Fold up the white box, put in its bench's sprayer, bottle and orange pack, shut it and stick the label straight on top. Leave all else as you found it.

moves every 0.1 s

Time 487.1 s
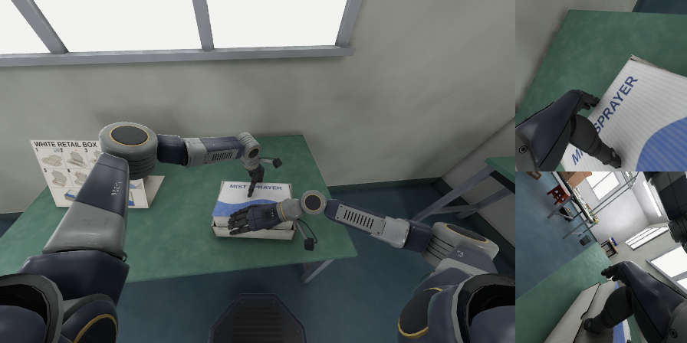C548 R494638312455588517413462469094t516496623i521604625m504607625r487607622l472604602e607596281 L498646360485591462466459415096t516515622i521396625m504393625r487393622l472396602e436558317 E500548

Lt498489503
Lt498489503
L497503497t498489503i501502500
hold
Lt498488503
Lt497488503i501501500
hold
Lt497488503
hold
Lt497487503i501501500
Li501501500
hold
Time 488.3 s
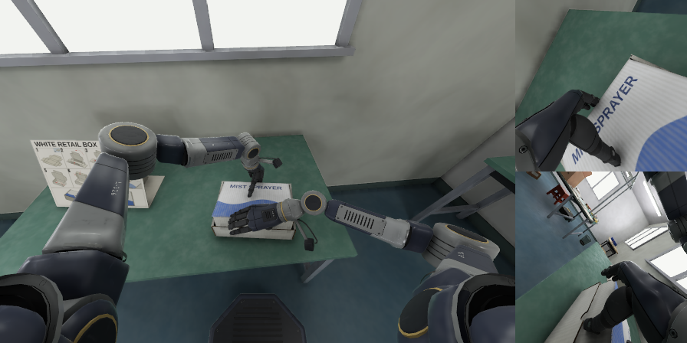C548 R494638312455588518413462469095t516496624i521604625m504607625r487607622l472604602e607596281 L498646360485591462467459415096t516513623i521394624m504393625r487393622l472396602e435558317 E500548

Li501500499
Lt497487503
Rt494497499
Li501499499
Lt496487503
hold
Lt496487503
Li502499499
hold
Li502498499
R498497500 L497505498504501499500t496487503
R496496498501501500500 L497508498510502497500
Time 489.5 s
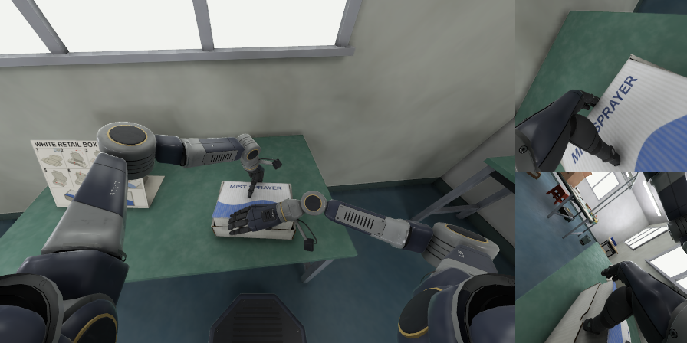C548 R493638312455588518413462469096t516495623i521604625m504607625r487607622l472604602e607596281 L498647360486593465466462414096t515513623i521393624m504393625r487393622l472396602e435558317 E500548

R493494494500502499500 L497510498514502495500e487493497
R489492490499502499500 L496511498513501494500
R488491488498502499500t498498500 L496511498509501495500i501497498
R488491488497502499500t503496501 L497511498506502498500t495487503
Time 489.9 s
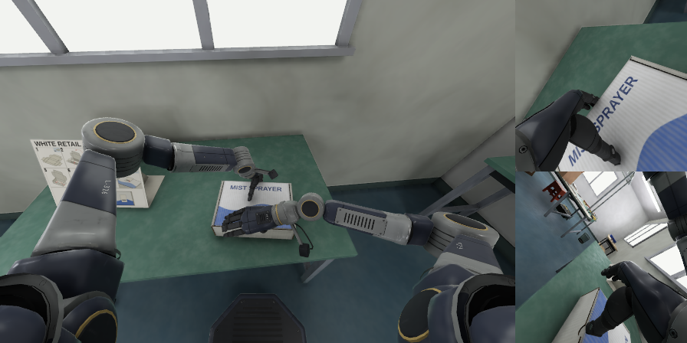C548 R489634308457589518411462474096t511492623i521604625m504607625r487607622l472604602e607591286 L498649360493598480464479409096t516512623i521393624m504393625r487393622l472396602e430555316 E500548

R491493490498502500500t504495500e497487512 L498510498
R496497495 L498508499501501500500
R499499499 Lt494487503
hold
hold
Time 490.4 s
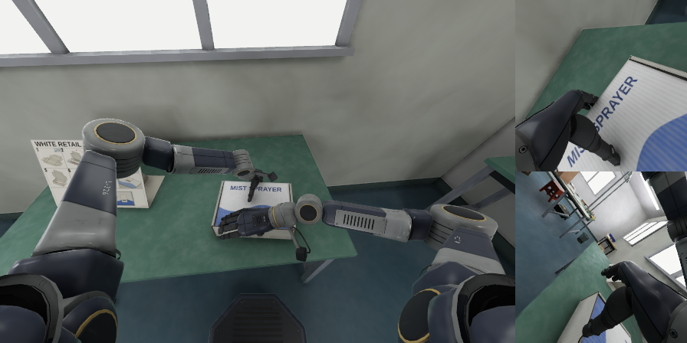C548 R487633306457589517411462475096t515488623i521604625m504607625r487607622l472604602e606588289 L498650360493598482463480409096t516512623i521392623m504393625r487393622l472396602e430555316 E500548

hold
hold
R499500501 Lt494487503
hold
R499500500
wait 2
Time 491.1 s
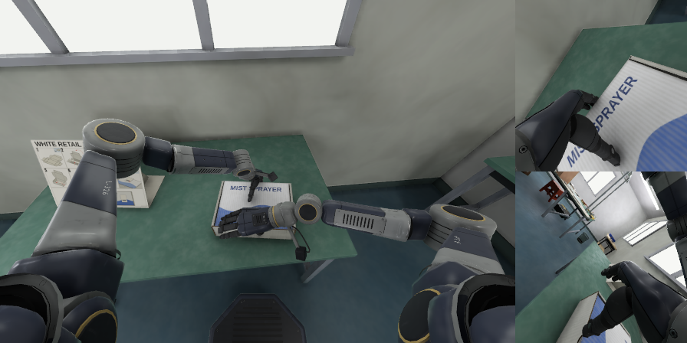C548 R487633306457589517411462475096t515488623i521604625m504607625r487607622l472604602e606588289 L498650360493598482464480409096t515512623i521392623m504393625r487393622l472396602e430555316 E500548

hold
Li502498499
hold
hold
hold
hold
Lt494487502
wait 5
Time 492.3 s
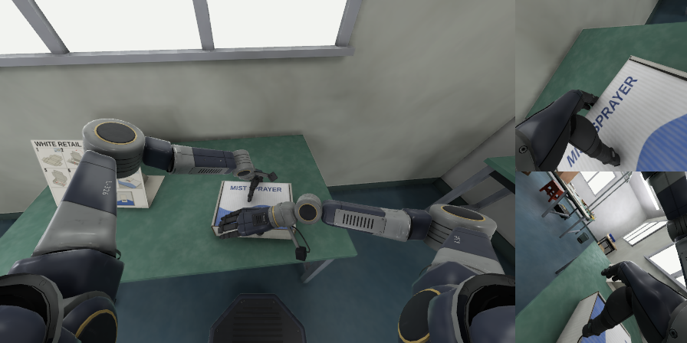C548 R487633306457589517411462475096t515488623i521604625m504607625r487607622l472604602e606588289 L498650360493598482464481409096t515513623i521392623m504393625r487393622l472396602e430555316 E500548

Lt494486503
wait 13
Lt494485503
Lt494486502
Lt494487502
hold
Lt494488502
Lt494489502
Lt494490502
Lt493491501
Lt493492501
Lt493493501
Lt493494500
hold
hold
hold
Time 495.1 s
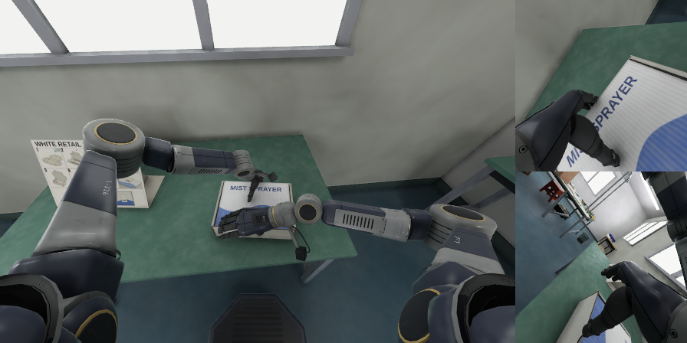C548 R487633306457589517411462475096t515488623i521604625m504607625r487607622l472604602e606588289 L498651360493598482464481409096t515513622i521392623m504393625r487393622l472396602e430555316 E500548

Lt493494501
R504497501497501499500 L497503501t493493501
R517490506492505499500 L497496503
R527486509489510500500 L498489506
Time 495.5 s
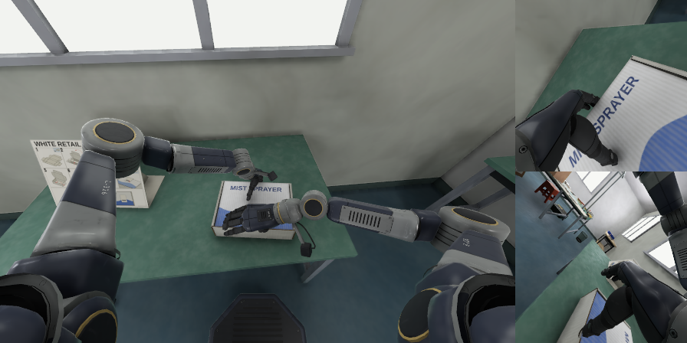C548 R493631308459590512409461483096t515488623i521604625m504607625r487607622l472604602e609587286 L498649361492598482463480409096t510509623i523393624m504393625r487393622l472396602e430555316 E500548

R526489509490513501500 L499483507500501500500i500498499
R523494508493515502500e517493477 L500481505t504503500i499500500
R520497508495517503500e516493476 L500481503499500501500t506505500
R518498509496517504500e514495476 L499479502t506505500i499499500
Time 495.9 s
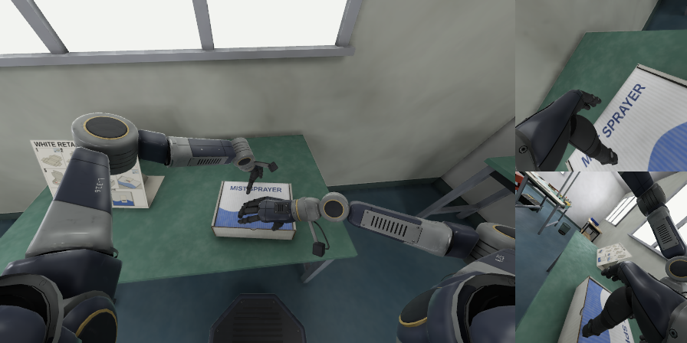C548 R503628312458590513410457510096t515488623i521604625m504607625r487607622l472604602e617584275 L498642363492598481463479410096t513511623i522395625m504393625r487393622l472396602e429552315 E500548

R518499509496517504500e512494479 L499475502500501500500
R518499509496517504500e511489483 L496474499501503499500e492485495
R518500509496517503500e511485486 L491476494502505498500
R518500509496517503500e509486487 L487481489503507497500
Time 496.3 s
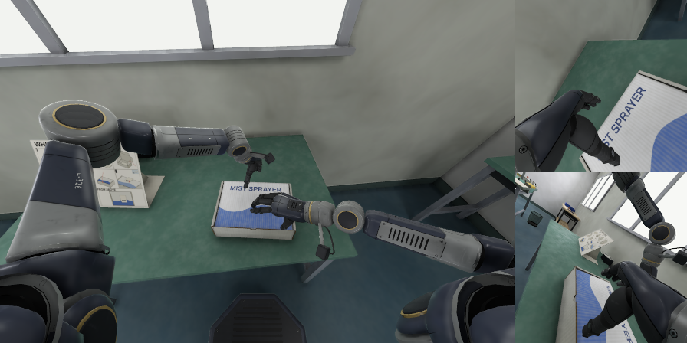C548 R511628317457588518419453535096t515488623i521604625m504607625r487607622l472604602e622579267 L495631362493598483457482411096t515512623i521394624m504393625r487393622l472396602e425545313 E500548

R517499508497517504500e506498481 L485488487503509496500
R516499509497517505500e502521467 L484494486503509496500
R517499512496517505500e496537458 L484496486503509497500
R520500513496516505500e490537459 L485496486503509497500
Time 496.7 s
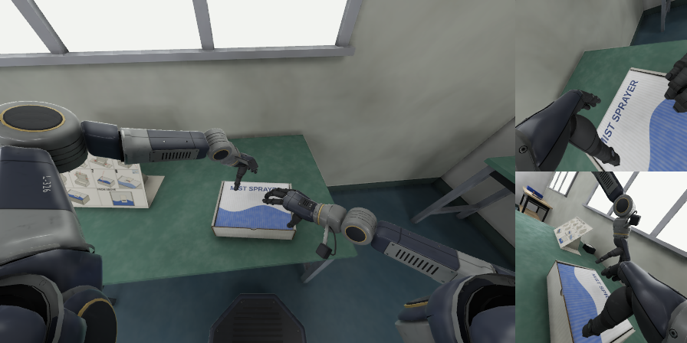C548 R519628322456586525435450557096t515488623i521604625m504607625r487607622l472604602e623587253 L489628357496599489445489418096t515512623i521394624m504393625r487393622l472396602e413543308 E500548

R521500515496516506500e488532464 L485497486503509496500
R521501517497516506500e486528470 L485497486503509496500
R521501518497516507500e485524476 L484497486502509497500
R522501520497516508500e485521481 L484497486502510497500
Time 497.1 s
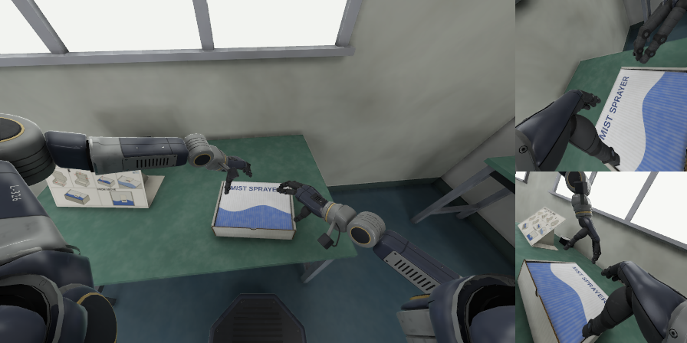C548 R529628331453583532457448574096t515488623i521604625m504607625r487607622l472604602e617599239 L482626351500600494433495426096t515512623i521394624m504393625r487393622l472396602e403543301 E500548

R522501523497515509500e485519487 L485497486503510496500
R523502525497514510500e487516494 L485497486503509497500
R524503528498514511500e491513500 L485497486503509497500
R525503530498513512500e494509506 L485497486503509496500
